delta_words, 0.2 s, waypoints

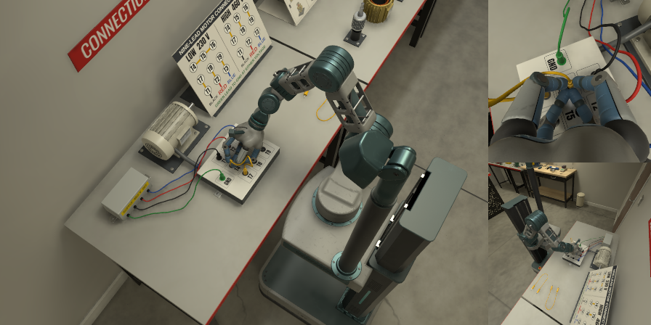R -99 1474 763, -47 78 -41, 6 49 87, 5, tips 0 -16 156, 19 0 157, 0 8 153, -9 0 153. Base. Camera 1539, -4 89 46, 100 5 0

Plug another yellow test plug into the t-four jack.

R right 1 down 7 tipaway 1 tipright 1 close 5t500523486i462500473m500475481r525500481 B500500500
